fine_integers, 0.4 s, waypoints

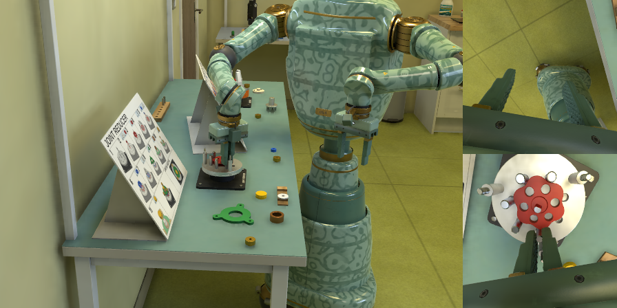R 568 -120 902, -2 -6 -100, -92 40 0, 9. L 467 236 965, 0 0 -100, -17 -99 0, 66. Base. Camera 1835 729 1538, -77 -51 -37, -55 83 2
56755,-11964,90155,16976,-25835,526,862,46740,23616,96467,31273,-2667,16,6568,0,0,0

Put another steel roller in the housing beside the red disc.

56766,-12006,90107,16973,-25830,522,2362,46731,23592,96471,31274,-2668,14,6568,16,7,-3
